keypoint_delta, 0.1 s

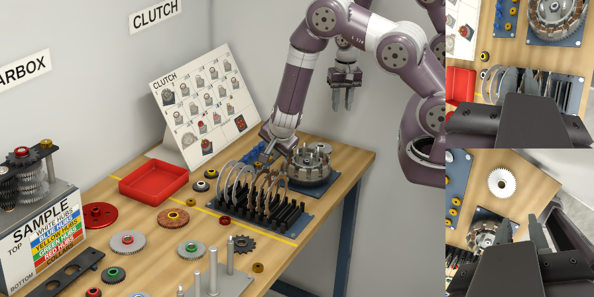R 368 842 1734, 0 100 0, 99 0 13, 30. L 138 843 1457, -6 80 60, 74 44 -50, 15. Base. Camera 1019, 0 50 87, 100 0 0

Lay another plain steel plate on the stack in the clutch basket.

R500500500500500500500500500 L459494496529507481525518483 B500500500
